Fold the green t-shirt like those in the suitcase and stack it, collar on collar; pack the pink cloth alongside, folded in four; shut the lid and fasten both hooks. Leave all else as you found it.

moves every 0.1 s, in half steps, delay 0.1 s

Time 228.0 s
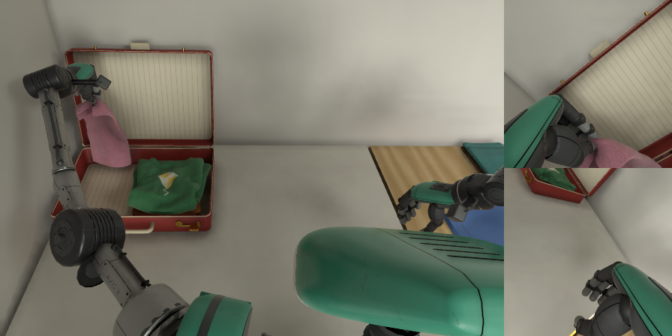C540 R594661393500600500441500581030t515524624i521569625m504570625r487570622l472572609e660642314 L404632469498592540503540408000t509463624i521451625m502448628r488453622l472451609e434633359

hold
hold
hold
hold
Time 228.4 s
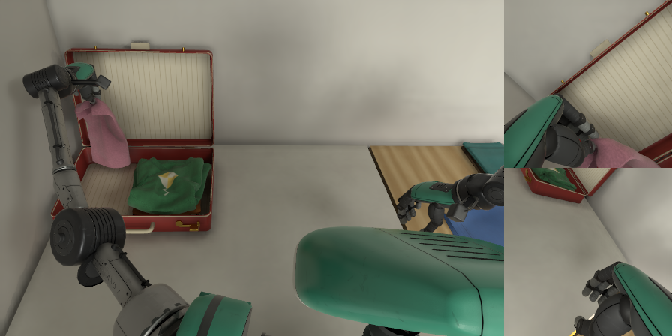C540 R594660393500600500441500581030t515524624i521569625m504570625r487570622l472572609e660642314 L404632470498592540503540409000t509463624i521451625m502448628r488453622l472451609e434633359

L500504498
L501510496
L500518492498500499500
L499522488
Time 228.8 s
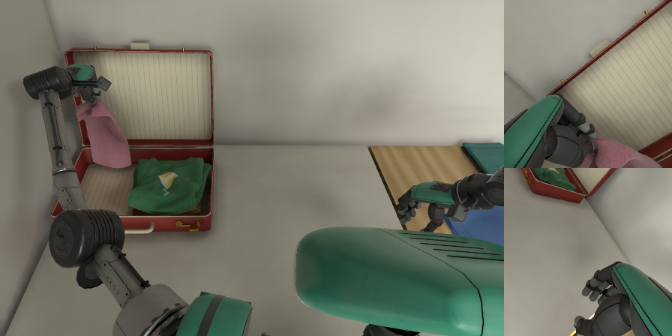C540 R594660393500600500441500581030t515524624i521569625m504570625r487570622l472572609e660642314 L404633469498592540503540409000t509463624i521451625m502448628r488453622l472451609e434634358

L500526484496500499500
L501530479494500499500
L502532475492500500500
L501532471490500500500
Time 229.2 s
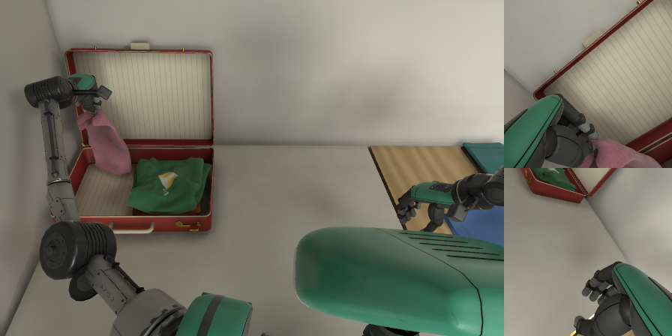C540 R594660393500600500441500581030t515524624i521569625m504570625r487570622l472572609e660642314 L404638466499593537503537407000t509463624i521451625m502448628r488453622l472451609e430638354

L502532465490502500500
L501530463487502499500
L501530461487502499500
L501530463487502499500
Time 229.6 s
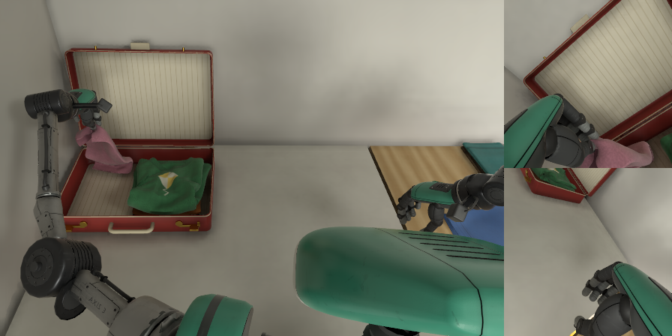C540 R594660393500600500441500581030t515524624i521569625m504570625r487570622l472572609e660642314 L405646459499595530503530405000t509463624i521452625m502448628r488453622l472451609e425641347

L501530463487502499500
L501530463487502499500
L501530463487502499500
L501530463489502498500
